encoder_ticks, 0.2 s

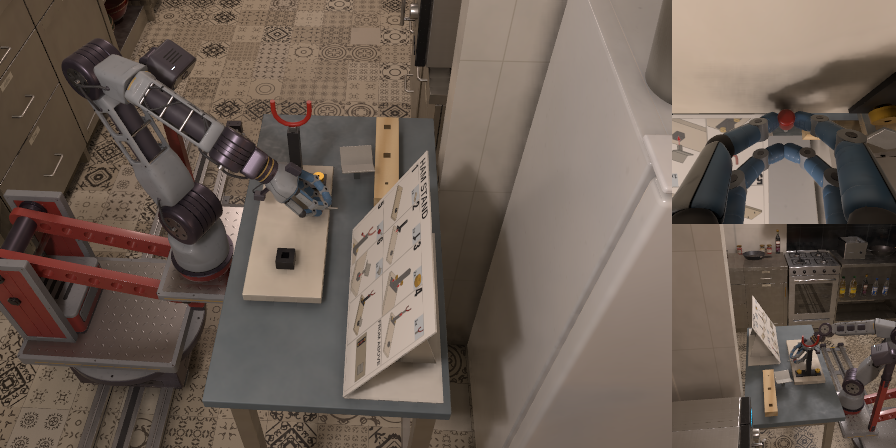R joints 27 -30 137 38 36 -144, 660 -77 63, 73 4 -68, -6 100 0, 11, tips 18 -11 146, 18 17 147, -18 5 143, -18 -5 143. Torso joints 89. Base. Camera 784 -1029 1121, -6 64 -76, 100 7 -2
2352,1707,3607,2481,2462,408,11,18,-11,146,18,17,147,-18,5,143,-18,-5,143,89,0,0,2048

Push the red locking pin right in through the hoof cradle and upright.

2350,1703,3587,2460,2480,435,0,18,-3,143,18,3,142,-18,1,141,-18,-1,142,89,0,0,2048
